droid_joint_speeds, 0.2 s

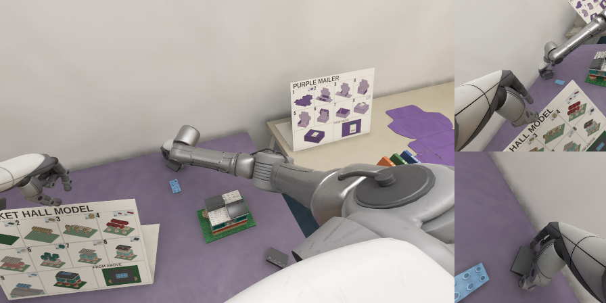R joints 38 22 -46 62 31 -43 20, 752 -163 23, 0 0 -100, 93 36 0, 50, tips 11 6 134, 16 97 136, 7 47 81, -11 43 71. L joints 75 70 -75 117 -107 47 -150, 539 142 342, 0 -1 -100, -76 65 -1, 10, tips 15 -32 135, 16 -69 135, 7 -47 80, -11 -43 72. Torso joints 822. Base. Camera 123 -41 778, 55 -36 -75, -54 -84 0

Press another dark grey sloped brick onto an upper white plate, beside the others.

[0.00, -0.02, -0.01, -0.06, 0.00, 0.04, -0.02, 0.51, 0.000, 0.000, 0.000, 0.000, 0.000, 0.000, 0.000, 0.000, 0.000, 0.000, 0.000, 0.000, 0.00, 0.00, 0.00, 0.00, 0.00, 0.00, 0.00, 0.90, 0.000, 0.000, 0.000, 0.000, 0.000, 0.000, 0.000, 0.000, 0.000, 0.000, 0.000, 0.000, 0.000, 0.000, 0.000, 0.00]
